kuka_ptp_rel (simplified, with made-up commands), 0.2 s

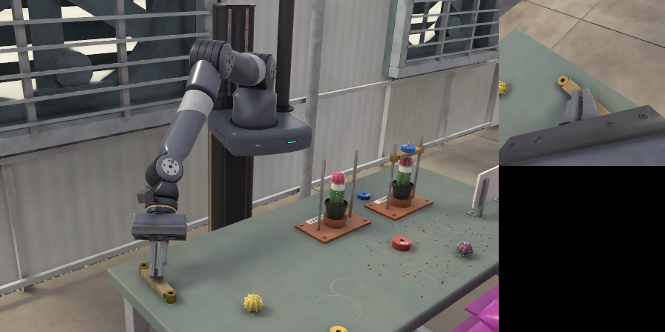R joints 40 80 43 49 20 117, 684 -456 34, 68 -24 -70, -33 -94 1, 7. Torso joints 528. Camera 1603 -618 646, -86 34 -38, 36 93 3

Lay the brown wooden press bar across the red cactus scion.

PTP_REL {A1 -0.10, A2 -3.82, A3 3.42, A4 -0.31, A5 0.88, A6 -0.24}
GRIP(4.0)
